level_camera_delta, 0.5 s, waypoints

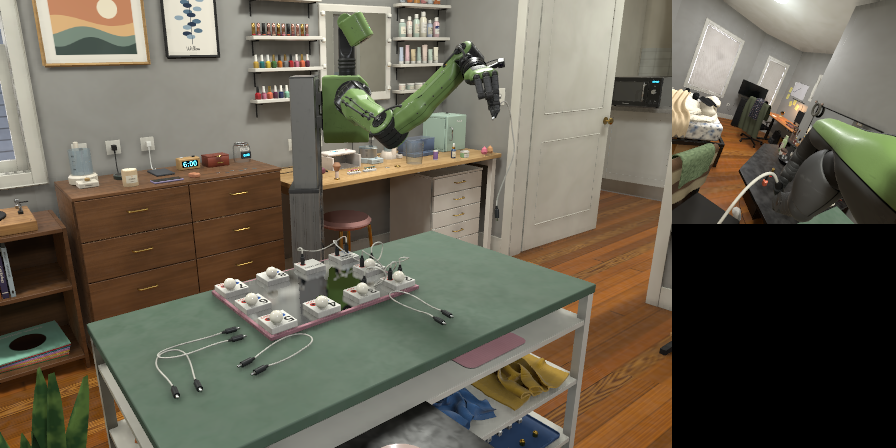R 386 121 1326, 15 87 -47, -15 -45 -88, 1, tips 12 34 125, 16 56 126, 6 44 66, -10 42 59. Base. Camera 1415, -1 29 96, 100 2 0

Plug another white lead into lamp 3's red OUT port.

R502500501500500500499t501508498i501493497m500500500r500500500 B494500474
